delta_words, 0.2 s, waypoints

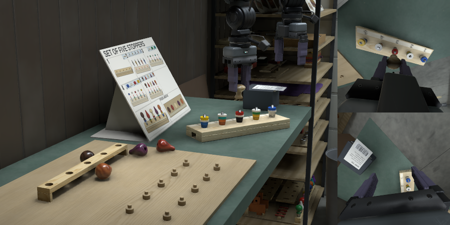R 406 237 1744, 0 100 0, 53 0 -85, 94. L 213 295 1562, 0 100 0, 83 0 56, 38. Base. Camera 439, 0 23 97, 100 1 0

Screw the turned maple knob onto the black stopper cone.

R near 1 tipaway 0 L right 3 down 7 away 3 tipaway 1 ccw 1 close 38 B500500500
